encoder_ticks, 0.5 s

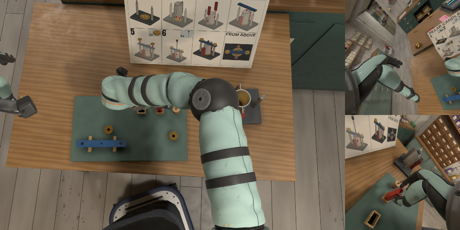R joints 90 34 -113 80 -119 107 -43, 460 -210 945, 0 -1 -100, -32 -95 1, 17, tips 12 19 104, 13 60 105, 5 36 62. L joints 128 49 -87 95 123 -95 103, 467 31 1350, 0 0 -100, -100 0 0, 81, tips 13 10 103, 18 -89 104, 3 -90 105. Torso joints 359. Base. Camera 226 -174 1829, 21 -7 -98, -32 -95 0
3073,2430,763,2964,689,3264,1557,17,12,19,104,13,60,105,5,36,62,3505,2602,1054,3133,3450,962,3224,81,13,10,103,18,-89,104,3,-90,105,359,0,0,2048

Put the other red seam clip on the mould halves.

3073,2430,763,2964,689,3263,1557,6,13,25,104,13,52,105,5,36,62,3505,2602,1054,3133,3450,962,3224,81,13,10,103,18,-89,104,3,-90,105,359,0,0,2048
